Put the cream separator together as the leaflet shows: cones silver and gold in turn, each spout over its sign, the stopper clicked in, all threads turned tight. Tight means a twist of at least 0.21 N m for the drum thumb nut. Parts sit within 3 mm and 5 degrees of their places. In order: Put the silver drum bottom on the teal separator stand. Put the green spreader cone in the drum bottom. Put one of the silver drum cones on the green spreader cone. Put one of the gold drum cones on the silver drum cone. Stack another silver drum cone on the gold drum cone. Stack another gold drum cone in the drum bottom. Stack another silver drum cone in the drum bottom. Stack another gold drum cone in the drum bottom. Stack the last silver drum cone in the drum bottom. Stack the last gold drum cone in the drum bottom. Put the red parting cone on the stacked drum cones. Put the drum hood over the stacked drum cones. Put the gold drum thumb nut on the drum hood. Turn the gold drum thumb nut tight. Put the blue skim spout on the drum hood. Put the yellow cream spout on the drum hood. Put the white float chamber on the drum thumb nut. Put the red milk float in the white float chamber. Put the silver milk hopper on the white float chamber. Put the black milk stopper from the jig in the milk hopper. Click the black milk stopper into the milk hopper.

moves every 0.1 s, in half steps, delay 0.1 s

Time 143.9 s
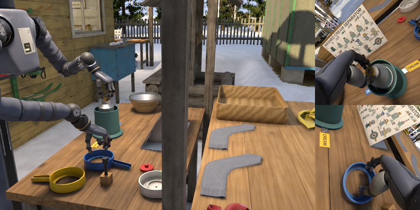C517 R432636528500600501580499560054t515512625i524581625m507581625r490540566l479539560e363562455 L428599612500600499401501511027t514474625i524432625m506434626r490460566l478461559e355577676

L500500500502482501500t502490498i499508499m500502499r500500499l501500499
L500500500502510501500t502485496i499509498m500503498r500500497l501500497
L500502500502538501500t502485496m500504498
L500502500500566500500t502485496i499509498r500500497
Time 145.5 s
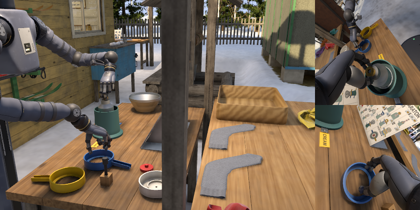C517 R432636528500600501580499560054t515512625i524581625m507581625r490540566l479539560e363562455 L428599612500600500494500600032t514476625i525429626m506430625r490460559l478460554e371559686

L499500502500416500500i499496499m500493500l501501502e445508520
L498500499500402500500t501503500m500497501r500501503l501502503e434532504
L498500499500394500500t501494500i499505500m500504500r500500505l500501504e438552481
L501500498500390500500t501495500i500504500m500505500l500500504
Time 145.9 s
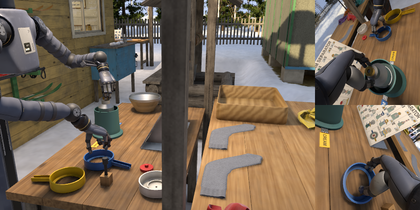C517 R432636528500600501580499560054t515512625i524581625m507581625r490540566l479539560e363562455 L428599612499600500436500577038t515479624i524426625m506426626r490460563l479462557e359565687

L501498498501394498500t500495500i500504500m500506500
L501498498501404498500t500496500i500505500m500505500
L500498500501422498500m500505500
L500500500502446501500t500499500i500505500m500505500
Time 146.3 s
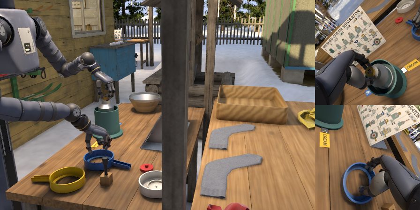C517 R432636528500600501580499560054t515512625i524581625m507581625r490540566l479539560e363562455 L428599612500600499402501518027t514475624i524432626m506433625r490460566l479461560e354577675

L500500500502470501500t501501500i500499500m500505500
L500500500502488501500t501495499i500502499m500502499
Lt502489498i499504499m500502498r500500498l500500498
L500500500500500500500t502488498m500502498r500500497l501500497
